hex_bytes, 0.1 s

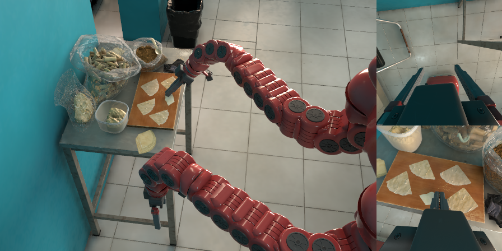R -87 1250 1245, -60 80 -1, -1 0 100, 2. L -99 1267 729, 0 100 0, 14 0 99, 80. Camera 1989, -1 76 65, 100 1 0

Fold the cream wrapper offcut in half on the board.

8147F67E97B381E7C7F10800800800800800800000
